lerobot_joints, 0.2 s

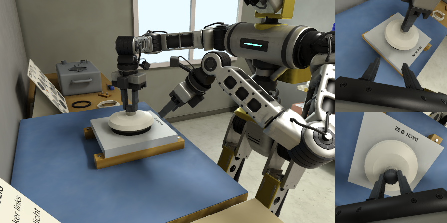R joints 82 39 -79 92 -96 96 -162, 482 -181 141, -1 0 -100, -56 83 1, 29. L joints 50 27 -49 120 -124 81 10, 426 -11 177, 33 -58 -74, -87 -49 0, 54. Torso joints 441. Base. Camera 778 603 457, -46 -81 -37, -87 49 1
{"right_j1.pos": 81.8, "right_j2.pos": 39.3, "right_j3.pos": -79.3, "right_j4.pos": 91.9, "right_j5.pos": -95.7, "right_j6.pos": 95.8, "right_j7.pos": -162.3, "right_grip.pos": 27, "left_j1.pos": 49.5, "left_j2.pos": 26.8, "left_j3.pos": -49.3, "left_j4.pos": 120.0, "left_j5.pos": -123.7, "left_j6.pos": 80.7, "left_j7.pos": 10.4, "left_grip.pos": 49, "t1.pos": 441.1, "forward.pos": 0.0, "left.pos": 0.0, "turn_left.pos": 0.0}

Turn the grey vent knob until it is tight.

{"right_j1.pos": 81.3, "right_j2.pos": 39.2, "right_j3.pos": -78.7, "right_j4.pos": 91.8, "right_j5.pos": -96.1, "right_j6.pos": 96.0, "right_j7.pos": -145.4, "right_grip.pos": 24, "left_j1.pos": 49.5, "left_j2.pos": 26.7, "left_j3.pos": -49.3, "left_j4.pos": 119.9, "left_j5.pos": -123.7, "left_j6.pos": 80.7, "left_j7.pos": 10.4, "left_grip.pos": 49, "t1.pos": 441.1, "forward.pos": 0.0, "left.pos": 0.0, "turn_left.pos": 0.0}
